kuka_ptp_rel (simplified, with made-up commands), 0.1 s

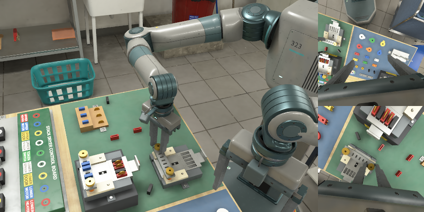R joints 69 49 -71 114 -101 99 64, 549 -263 77, 0 0 -100, -4 -100 0, 35. L joints 105 20 -89 76 102 -99 57, 682 92 294, 0 0 -100, 0 100 0, 128. Torso joints 738. Base. Camera 1069 154 845, -58 -48 -66, -67 74 5

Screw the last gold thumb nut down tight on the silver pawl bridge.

R: PTP_REL {A1 0.60, A2 0.22, A3 -0.97, A4 0.03, A5 0.19, A6 -0.71, A7 -11.55}
